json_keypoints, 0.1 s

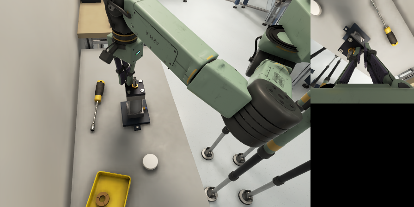R 678 92 166, 0 0 -100, 88 -48 0, 8. Base. Camera 575 513 584, 1 -63 -78, -99 -11 8
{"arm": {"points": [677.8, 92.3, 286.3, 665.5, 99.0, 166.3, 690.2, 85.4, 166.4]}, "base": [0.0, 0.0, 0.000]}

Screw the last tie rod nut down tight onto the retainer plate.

{"arm": {"points": [678.7, 92.9, 286.3, 671.9, 103.8, 166.3, 685.5, 81.7, 166.4]}, "base": [-0.1, 0.1, 0.000]}
